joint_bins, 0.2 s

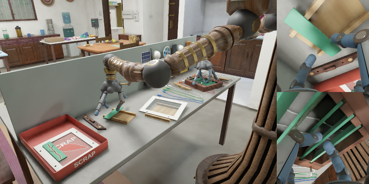R joints 62 76 -111 117 82 -83 -108, 481 -260 846, -25 6 -97, -94 24 26, 11, tips 0 -15 179, 125 0 173, 0 15 178, -133 0 169. L joints 78 69 -92 91 66 -90 33, 618 599 870, -2 7 -100, -94 -33 0, 54, tips 0 37 179, 146 0 158, 0 -37 179, -146 0 158. Torso joints 362. Base. Camera -245 1143 1397, 69 -61 -39, -67 -74 -3

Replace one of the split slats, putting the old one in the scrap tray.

127 131 134 128 134 125 127 15 128 128 128 128 128 128 128 128 128 128 128 128 127 125 126 122 125 132 124 71 128 128 128 128 128 128 128 128 128 128 128 128 128 128 128 128
